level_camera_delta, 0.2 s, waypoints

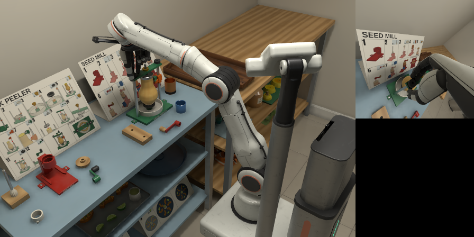R -216 737 1339, 0 100 1, 14 -1 99, 40, tips 21 36 176, 34 97 178, 9 97 178, -14 57 94, -31 55 84. Base. Camera 985, -2 59 80, 100 4 0

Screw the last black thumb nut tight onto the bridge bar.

R501499501501474502501t500500500i500500500m500500500r500500500l500500500
